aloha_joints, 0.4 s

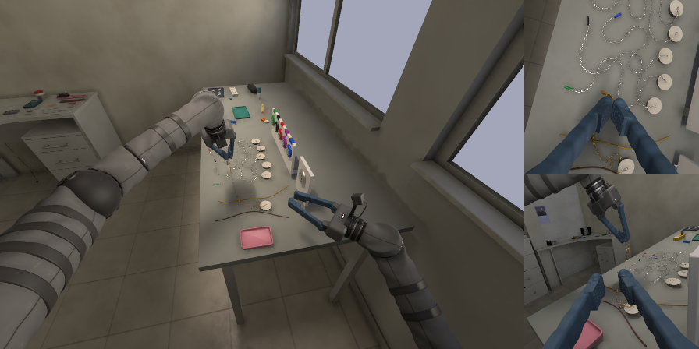R joints -3 23 -3 115 -101 49 -75, 525 -128 955, 62 78 0, 78 -62 0, 20. L joints 76 14 -65 60 85 -95 84, 761 91 958, 39 -10 -92, 23 -95 20, 0. Camera 104 -5 1434, 75 -4 -66, -5 -100 0
[1.319, 0.253, -1.136, 1.041, 1.489, -1.654, 1.466, 0.00, -0.061, 0.399, -0.054, 2.011, -1.760, 0.858, -1.301, 0.16]

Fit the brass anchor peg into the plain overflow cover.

[1.355, 0.258, -1.110, 1.089, 1.613, -1.758, 1.218, 0.00, -0.061, 0.399, -0.053, 2.012, -1.761, 0.858, -1.301, 0.16]
